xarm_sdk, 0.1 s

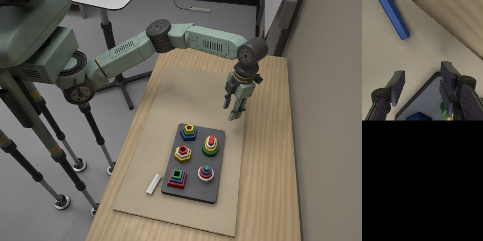R 797 17 102, -10 -8 -99, 57 -82 1, 47. Base. Camera 724 -618 820, -10 61 -79, 98 17 0
arm.set_servo_cartesian([796.7, 16.7, 101.9, 179.5, 7.4, 35.0])
arm.set_gripper_position(331)
base.move(0.0, 0.0, 0.0)

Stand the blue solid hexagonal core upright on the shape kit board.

arm.set_servo_cartesian([811.5, 53.8, 92.9, 179.7, 9.7, 47.5])
